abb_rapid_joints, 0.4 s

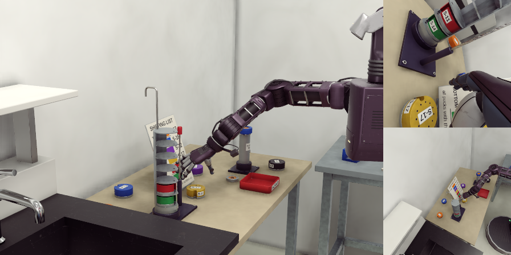R joints 86 40 -109 93 43 -47 41, 598 -152 83, 18 -30 -94, 86 50 0, 81, tips 11 -17 100, 19 97 101, 3 101 103, -12 107 95, -32 104 71. Torso joints 647. Base. Camera 391 1507 678, 13 -96 -24, -99 -14 0
MoveAbsJ [86.1,39.7,-109.0,92.7,42.9,-47.1,41.2], vmax, fine, tool0;
g_MoveTo 80.6;
Set_thumb [10.9,-16.9,100.0];
Set_index [19.1,97.5,100.6];
Set_middle [3.5,100.9,103.2];
Set_ring [-12.1,107.0,94.7];
Set_little [-32.1,103.6,71.3];
Set_torso [647.0];
Set_base [0.0,0.0,0.0];

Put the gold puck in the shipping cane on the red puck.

MoveAbsJ [80.9,38.4,-108.8,87.8,38.7,-43.3,42.3], vmax, fine, tool0;
Set_thumb [13.9,-11.0,103.0];
Set_index [18.1,89.5,104.6];
Set_middle [3.5,89.9,105.2];
Set_ring [-10.1,90.0,101.7];
Set_little [-24.1,89.6,84.3];
Set_base [0.0,0.1,0.0];
